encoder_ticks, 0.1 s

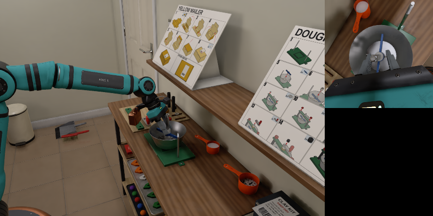R joints -12 13 96 -28 54 -117, 846 84 95, 39 -30 -87, -62 -79 0, 40. Base. Camera 557 -900 722, 23 86 -45, 96 -27 -2
1910,2197,3139,1735,2666,719,40,0,0,2048

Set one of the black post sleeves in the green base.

1905,2190,3135,1737,2677,718,40,0,0,2048
